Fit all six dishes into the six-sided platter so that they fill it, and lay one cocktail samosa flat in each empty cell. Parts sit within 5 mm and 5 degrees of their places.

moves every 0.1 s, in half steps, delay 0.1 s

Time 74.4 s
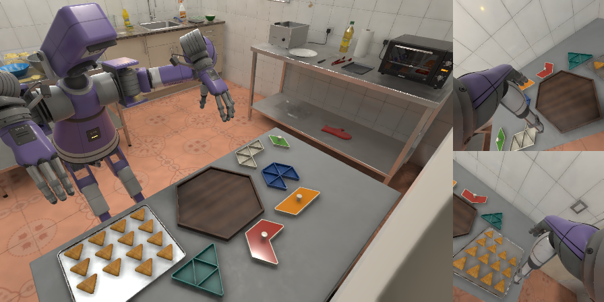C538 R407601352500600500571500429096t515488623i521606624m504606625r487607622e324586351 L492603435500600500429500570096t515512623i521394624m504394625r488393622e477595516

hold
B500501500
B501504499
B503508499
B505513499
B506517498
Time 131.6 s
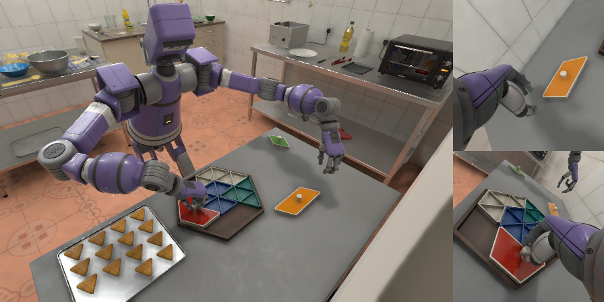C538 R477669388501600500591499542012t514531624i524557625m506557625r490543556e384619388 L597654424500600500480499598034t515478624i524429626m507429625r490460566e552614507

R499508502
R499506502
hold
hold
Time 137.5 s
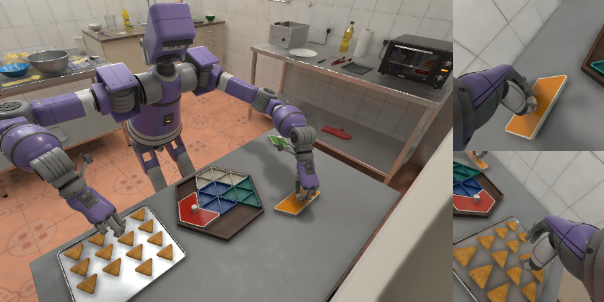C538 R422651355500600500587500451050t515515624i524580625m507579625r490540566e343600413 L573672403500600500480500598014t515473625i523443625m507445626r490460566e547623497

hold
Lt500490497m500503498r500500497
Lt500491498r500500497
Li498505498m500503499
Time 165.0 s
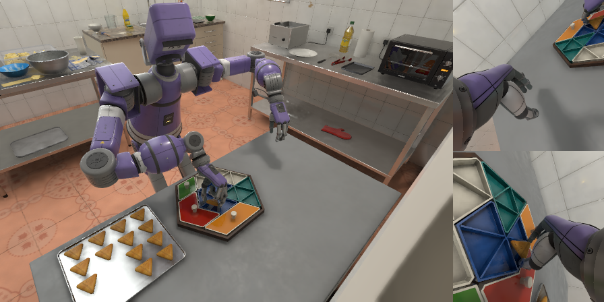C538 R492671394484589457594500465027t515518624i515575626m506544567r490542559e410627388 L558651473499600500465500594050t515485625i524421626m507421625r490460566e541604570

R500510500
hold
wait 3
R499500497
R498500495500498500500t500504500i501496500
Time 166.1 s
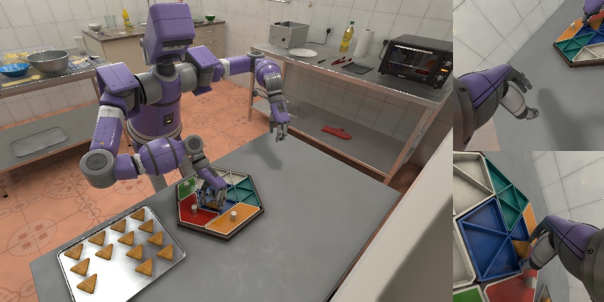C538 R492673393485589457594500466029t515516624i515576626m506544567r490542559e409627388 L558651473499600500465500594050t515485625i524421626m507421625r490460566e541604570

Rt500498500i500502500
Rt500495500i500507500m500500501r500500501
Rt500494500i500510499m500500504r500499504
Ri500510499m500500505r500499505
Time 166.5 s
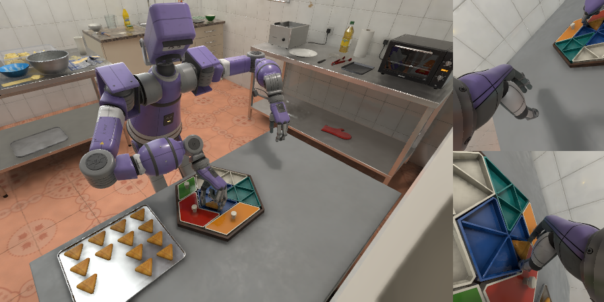C538 R492673393485589457594500466034t515512624i515579626m506543567r490542559e409627388 L558651473499600500465500594050t515485625i524421626m507421625r490460566e541604570

Rt500498500m500500505r500499505
R500498500i500499500r500499503
R500486500m500500502r500499502
R497474496500502500500
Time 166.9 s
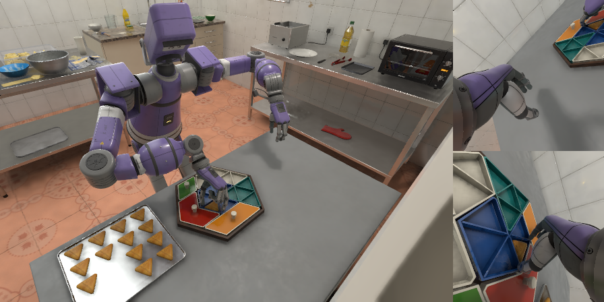C538 R492672393485589457594500466041t515509624i515586625m506543573r490541565e409627388 L558651473499600500465500594050t515485625i524421626m507421625r490460566e541604570

R477466479503508499500
R453466460508516497500e449472490
R430476442512524495500e425470493
R417492433513530493500
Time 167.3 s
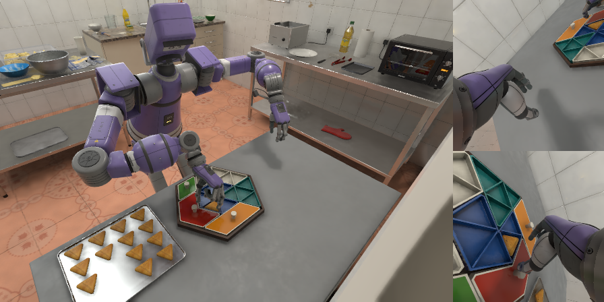C538 R485666387483591462591500458040t515509624i515585625m506543574r490540566e399622386 L558651473499600500465500594050t515485625i524421626m507421625r490460566e541604570

R413498429513532493500
R411500428513532493500
R411500428511532492500
R409500427511532492500
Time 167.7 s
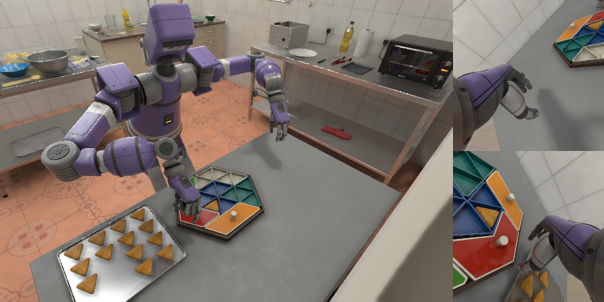C538 R466665373480595475578500438040t515509624i515585625m506543574r490540566e379618390 L558651473499600500465500594050t515485625i524421626m507421625r490460566e541604570

R409498427510532489500
R411500428510530489500
R413500429509530491500
R411500428507532490500
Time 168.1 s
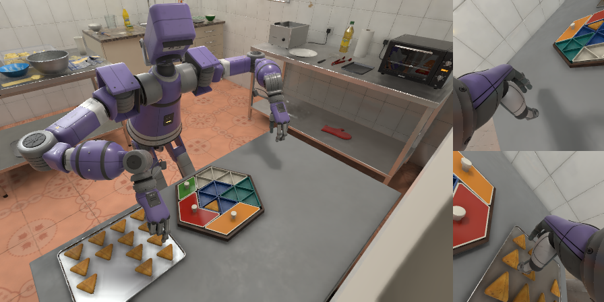C538 R447665357483598487562500422040t515509624i515585625m506543574r490540566e363613396 L558651473499600500465500594050t515485625i524421626m507421625r490460566e541604570

R409500427506532488500
R410500430506530488500
R410500430506530488500
R412502431505530487500
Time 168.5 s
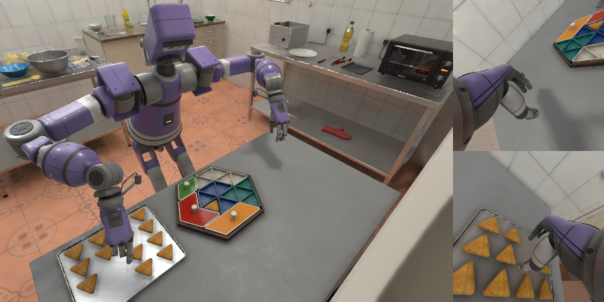C538 R428665342490599496542500409040t515509624i515585625m506543574r490540566e354608402 L558651473499600500465500594050t515485625i524421626m507421625r490460566e541604570

R418506436504528488500
R429510446503526490500
R448512460502518492500
R469512478500510496500
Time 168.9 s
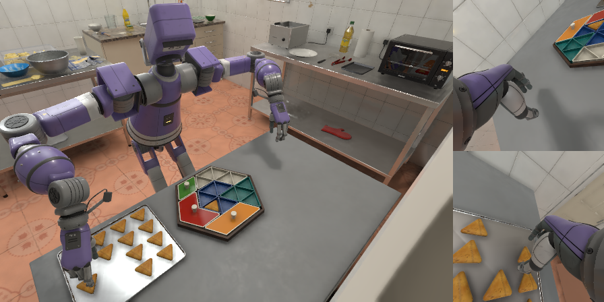C538 R411667330499600500523500403040t515509624i515585625m506543574r490540566e351606404 L558651473499600500465500594050t515485625i524421626m507421625r490460566e541604570

R487508491
R497504496500502500500
hold
R502500501
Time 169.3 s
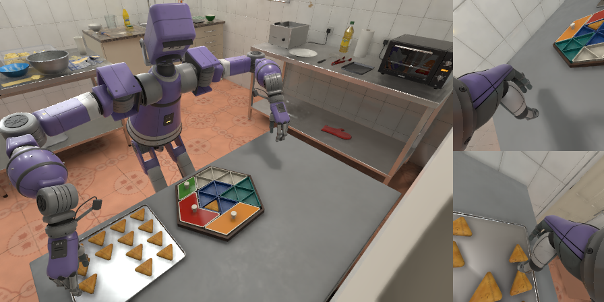C538 R409668327500600500520500402040t515509624i515585625m506543574r490540566e351606404 L558651473499600500465500594050t515485625i524421626m507421625r490460566e541604570

hold
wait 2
R506508501
R513518502
R516532504
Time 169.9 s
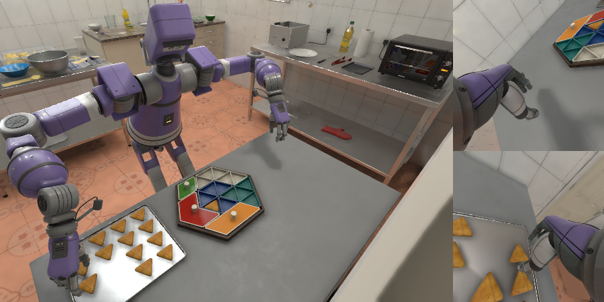C538 R410669328500600500520500402040t515509624i515585625m506543574r490540566e352607404 L558651473499600500465500594050t515485625i524421626m507421625r490460566e541604570

R516542504
R510540503
R504528502
R500514500
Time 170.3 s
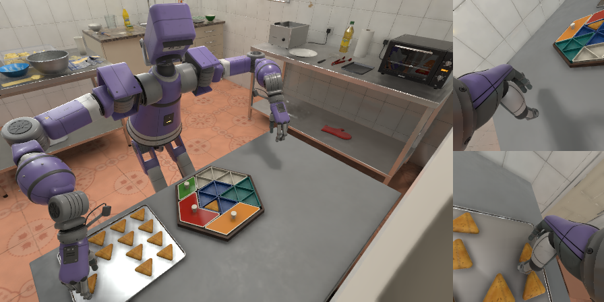C538 R412677328500600500520500402040t515509624i515585625m506543574r490540566e354610402 L558651473499600500465500594050t515485625i524421626m507421625r490460566e541604570

R500504500
hold
Rt500502500i500496500
Rt500504500i500494500
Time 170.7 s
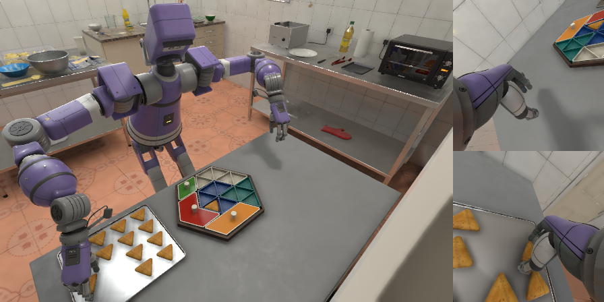C538 R412678328500600500520500402039t515509624i515584625m506543574r490540566e354610402 L558651473499600500465500594050t515485625i524421626m507421625r490460566e541604570

Rt500504500i500494500
Rt500504500i500495500
Rt500503500i500495500
Rt500501500i500498500
Rt501505500i501495500m500500498r500500498
Rm500500497r500500497
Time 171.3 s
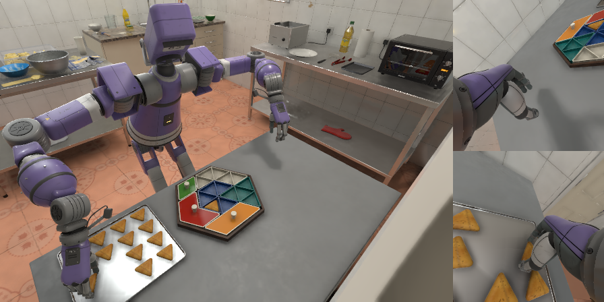C538 R412678328500600500520500402033t515512624i515578625m506543574r490540566e354610402 L558651473499600500465500594050t515485625i524421626m507421625r490460566e541604570

Rt500506500i500494500m500500497r500500497
Rt500506499m500500497r500500497
R500498500t500507499i500494499m500500497r500500497
R502490501i501494499m500500497
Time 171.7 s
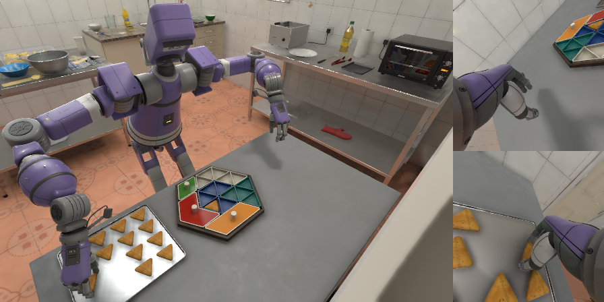C538 R412678328500600500520500402031t515514624i515577626m506543570r490540562e354610402 L558651473499600500465500594050t515485625i524421626m507421625r490460566e541604570

R505476503500498500500
R518458513499494497500m500501498r500501499
R534446526501488494500
R554452540502482492500
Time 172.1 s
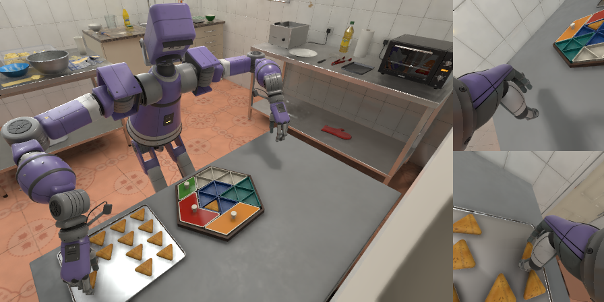C538 R415672330501600500523500403030t515515624i515576625m506544567r490541560e353608403 L558651473499600500465500594050t515485625i524421626m507421625r490460566e541604570

R570464553505478491500
R578480559505474489500
R579490560505472489500
R579498560505472489500i500494500r500501499e513502487
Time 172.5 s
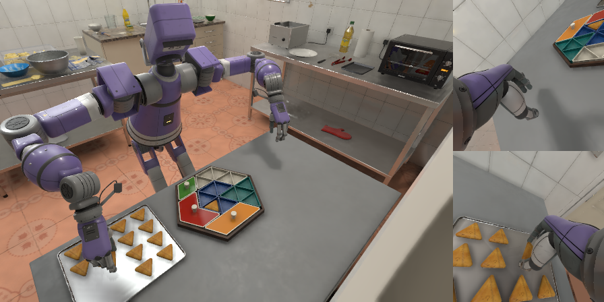C538 R430665342508600503540500408030t515515624i515576625m506544566r490541559e353608403 L558651473499600500465500594050t515485625i524421626m507421625r490460566e541604570

R581500561506472488500
R582498559508474488500
R585502563507472490500
R582500559507472490500
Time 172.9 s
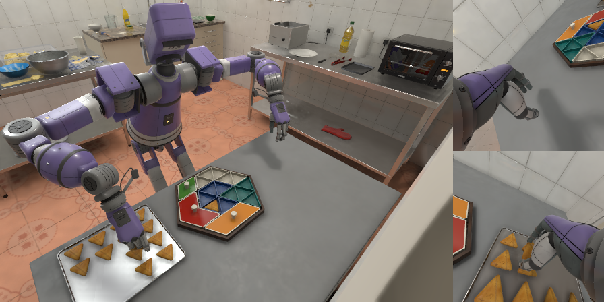C538 R448665355514598511557500418029t515515624i515575626m506544566r490542559e359610399 L558651473499600500465500594050t515485625i524421626m507421625r490460566e541604570

R583500562510472489500
R583502562510472489500
R583502562509472491500t500507500i501494499e548518475
R584500560509472491500
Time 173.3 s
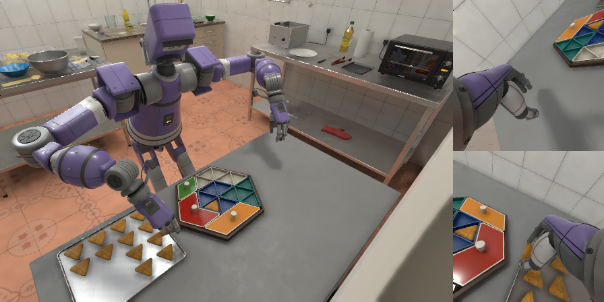C538 R466665369518596520574500432029t515516624i515575626m506544566r490542559e368614394 L558651473500600500465500594050t515485625i524421626m507421625r490460566e541604570

R584498560511474492500
R582502559510474494500
R584502560510472494500
R584500560511472492500
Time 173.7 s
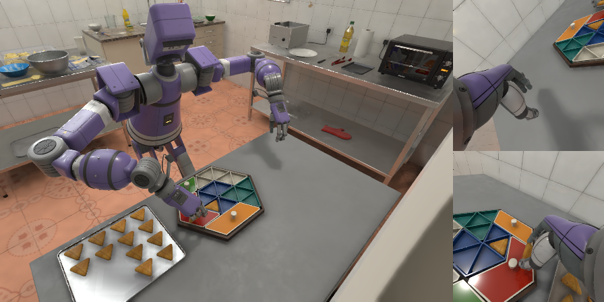C538 R484665383518594531586501449028t515516625i515574625m506544566r490542559e382620389 L558651473500600500465500594050t515485625i524421626m507421625r490460566e541604570

R582500559512474495500e579518486
R576506554511476496500e574516490
R564508546509480496500e567518496
R541516530504488496500
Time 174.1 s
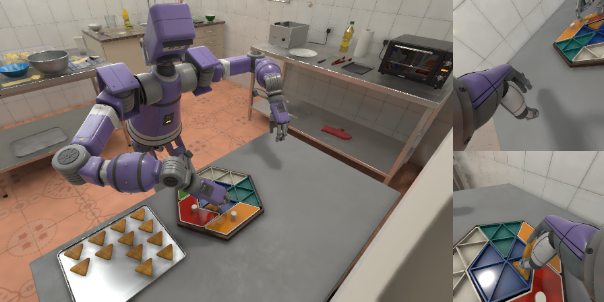C538 R501666396514590541594501466028t515517625i515574625m506544566r490542559e398624387 L558651473499600500465500594050t515485625i524421626m507421625r490460566e541604570

R516522513501494498500
R502526501
R500524500
R500520500
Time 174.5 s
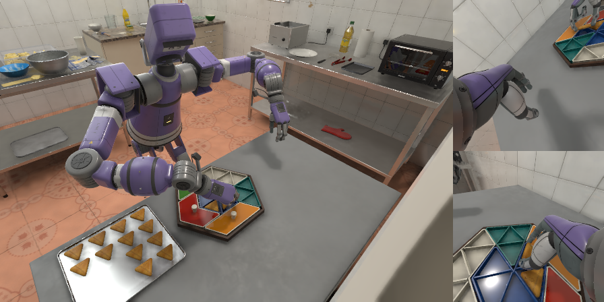C538 R505670398513589543596500471028t515517625i515574625m506544566r490542559e401627388 L558651473500600500465500594050t515485625i524421626m507421625r490460566e541604570

R500516500
hold
hold
hold
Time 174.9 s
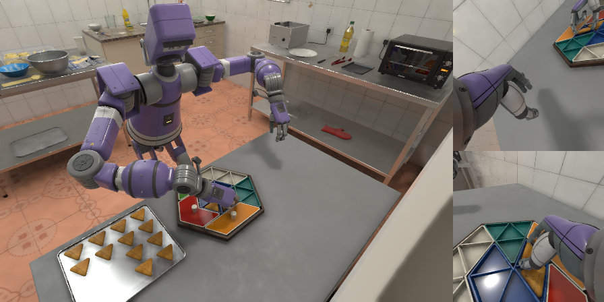C538 R505673398513589543596500470027t515517625i515574625m506544566r490542559e401628388 L558651473499600500465500594050t515485625i524421626m507421625r490460566e541604570

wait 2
R501500498
R503500499t501504499i500496499
Rt500501500i500499500
Rt500499500i500501500
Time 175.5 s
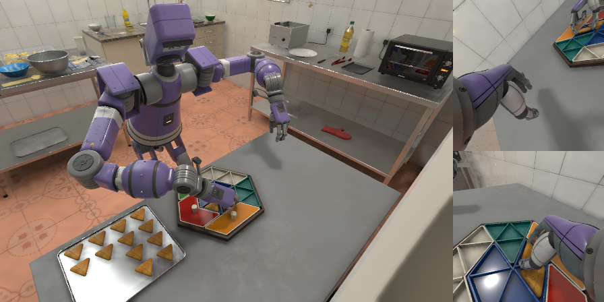C538 R505673398513589543596500470028t515516624i515574625m506544566r490542559e401628388 L558651473499600500465500594050t515485625i524421626m507421625r490460566e541604570

Rt500499500i500502500
Rt500498500i500502500
Rt500498500i500502500
Rt500495500i500506500m500500501r500500501
